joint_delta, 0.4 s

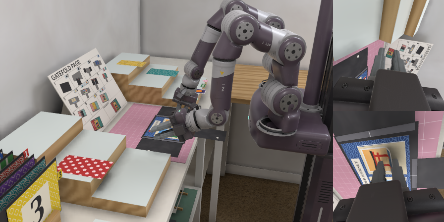R joints -20 21 34 101 -23 12 132, 438 -67 34, 23 0 -97, -97 0 -23, 17. L joints 23 4 52 123 -23 -63 91, 449 268 129, 90 0 -43, 43 0 90, 17. Torso joints 705. Base. Camera 161 1339 713, 21 -89 -41, -97 -24 2

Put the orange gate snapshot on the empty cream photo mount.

R503539448513608540392500 L500500500499500500500500 B500500500
